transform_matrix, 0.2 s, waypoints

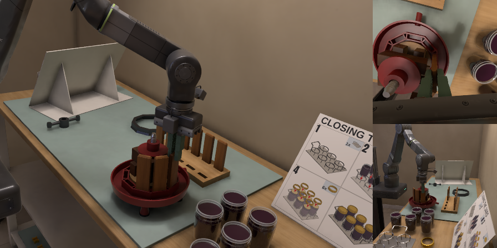R 480 -353 169, 0 0 -100, 31 -95 0, 9. Base. Camera -44 -929 600, 63 66 -40, 75 -66 10
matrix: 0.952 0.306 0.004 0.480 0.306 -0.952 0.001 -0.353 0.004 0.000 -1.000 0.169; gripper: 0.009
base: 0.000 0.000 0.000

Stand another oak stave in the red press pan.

matrix: 0.951 0.309 -0.002 0.479 0.309 -0.951 -0.003 -0.353 -0.002 0.003 -1.000 0.167; gripper: 0.022
